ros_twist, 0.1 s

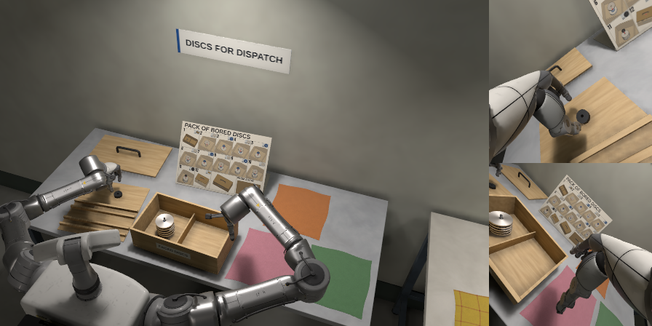R 576 -210 232, 0 0 -100, 95 30 0, 104, tips 9 -10 133, 25 112 135, 6 113 135, -11 113 131. L 725 393 87, 0 0 -100, -100 -8 0, 33, tips 13 -16 134, 16 -85 136, 6 -47 80, -11 -43 71. Base. Camera -433 -581 1539, 70 23 -68, 33 -95 2

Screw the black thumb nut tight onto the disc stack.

right_twist: {linear: {x: 0.000, y: 0.000, z: 0.000}, angular: {x: 0.00, y: 0.00, z: 0.00}}
right_gripper: {position: 0.104}
right_thumb: {thumb_x: 0.000, thumb_y: 0.000, thumb_z: 0.000}
right_index: {index_x: 0.000, index_y: 0.000, index_z: 0.000}
right_middle: {middle_x: 0.000, middle_y: 0.000, middle_z: 0.000}
right_ring: {ring_x: 0.000, ring_y: 0.000, ring_z: 0.000}
left_twist: {linear: {x: 0.002, y: 0.015, z: -0.118}, angular: {x: 0.00, y: 0.00, z: 0.00}}
left_gripper: {position: 0.033}
left_thumb: {thumb_x: 0.000, thumb_y: 0.000, thumb_z: 0.000}
left_index: {index_x: 0.000, index_y: 0.000, index_z: 0.000}
left_middle: {middle_x: 0.000, middle_y: 0.000, middle_z: 0.000}
left_ring: {ring_x: 0.000, ring_y: 0.000, ring_z: 0.000}
cmd_vel: {linear: {x: 0.000, y: 0.000}, angular: {z: 0.00}}
